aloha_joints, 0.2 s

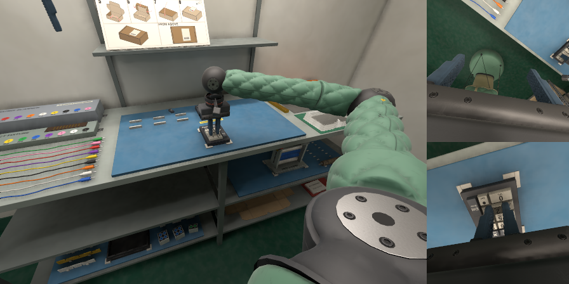R joints 75 79 -70 124 90 -96 -115, 597 -451 57, 0 0 -100, 36 93 0, 17. L joints 125 25 -88 97 -57 101 -104, 641 -27 436, 0 0 -100, 0 -100 0, 110. Torso joints 489. Base. Camera 127 -60 462, 62 -51 -60, -64 -77 0
[2.178, 0.444, -1.535, 1.701, -0.988, 1.770, -1.812, 1.00, 1.313, 1.378, -1.216, 2.156, 1.576, -1.676, -2.003, 0.15, 0.489, 0.000, 0.000, 0.000]

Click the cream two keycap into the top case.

[2.178, 0.444, -1.535, 1.701, -0.988, 1.770, -1.812, 1.00, 1.312, 1.378, -1.216, 2.155, 1.578, -1.676, -2.004, 0.29, 0.489, 0.000, 0.000, 0.000]
